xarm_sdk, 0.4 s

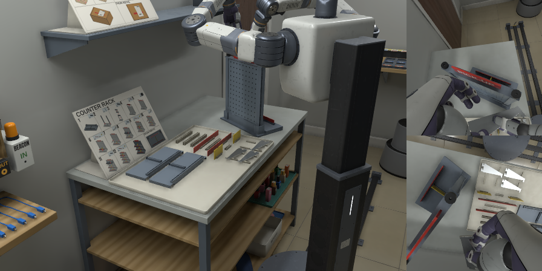R 503 4 458, 90 8 -43, -43 4 -90, 0, tips 14 42 124, 22 52 126, 7 54 125, -10 42 56, -21 39 53. L 545 16 494, -45 0 -89, -75 55 38, 43, tips 15 -18 124, 24 -76 125, 6 -75 125, -10 -41 66, -22 -39 59. Base. Camera -963 1040 791, 80 -44 -40, -49 -87 -2
right.set_servo_cartesian([503.1, 4.4, 457.6, -115.4, 3.9, -86.8])
right.set_gripper_position(0)
right.move_thumb(13.9, 41.5, 124.2)
right.move_index(22.5, 52.4, 126.0)
right.move_middle(6.9, 54.1, 124.8)
right.move_ring(-10.0, 42.5, 56.1)
right.move_little(-20.8, 38.9, 53.4)
left.set_servo_cartesian([545.4, 16.1, 494.1, 157.1, -14.1, -120.5])
left.set_gripper_position(380)
left.move_thumb(15.2, -17.9, 124.1)
left.move_index(24.2, -76.1, 125.2)
left.move_middle(5.9, -75.5, 124.8)
left.move_ring(-9.9, -40.7, 65.6)
left.move_little(-21.6, -38.9, 59.1)
base.move(0.0, 0.0, 0.0)

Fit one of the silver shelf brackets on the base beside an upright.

right.set_servo_cartesian([503.0, 4.4, 457.7, -115.4, 3.9, -86.8])
right.move_thumb(21.0, 75.5, 106.2)
right.move_index(18.3, 32.8, 117.1)
right.move_middle(4.5, 39.1, 116.3)
right.move_ring(-10.5, 42.1, 56.2)
right.move_little(-19.9, 38.4, 54.2)
left.set_servo_cartesian([545.4, 16.2, 494.1, 157.1, -14.1, -120.5])
left.set_gripper_position(382)
left.move_thumb(15.0, -18.2, 123.9)
left.move_index(24.2, -76.2, 125.2)
left.move_ring(-9.9, -40.7, 65.2)
left.move_little(-21.3, -38.9, 58.2)
base.move(3.5, -6.2, 0.5)
